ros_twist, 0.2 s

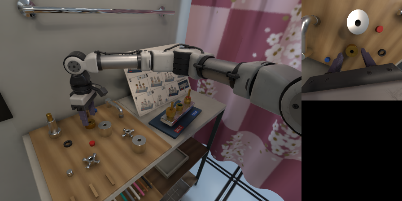R 766 277 54, -2 -1 -100, -79 61 1, 55. Base. Camera 232 351 451, 70 -49 -53, -54 -84 5

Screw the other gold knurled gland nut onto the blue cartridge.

twist: {linear: {x: 0.000, y: 0.000, z: -0.074}, angular: {x: 0.00, y: 0.00, z: 0.00}}
gripper: {position: 0.055}
cmd_vel: {linear: {x: 0.000, y: 0.000}, angular: {z: 0.00}}
